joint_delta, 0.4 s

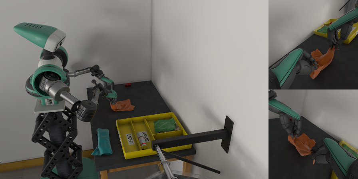R joints 65 48 -88 127 29 -55 77, 386 7 121, -1 30 -95, 93 35 9, 0, tips 16 50 122, 22 59 126, 5 44 124, -13 47 122, -28 49 109. L joints -1 40 -13 132 41 -66 21, 394 133 121, 0 -27 -96, -94 33 -10, 0, tips 15 -41 125, 21 -54 126, 3 -49 126, -13 -47 121, -28 -49 109. Torso joints 345. Base. Camera 246 -1619 1069, 17 87 -47, 98 -20 -3

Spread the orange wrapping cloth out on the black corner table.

R452495478509451488523500t500505498i499490497m500499500r500500500l500500500 L429508494512468527504501t502478491i499512495m501508496r500500500l500500500 B500500500
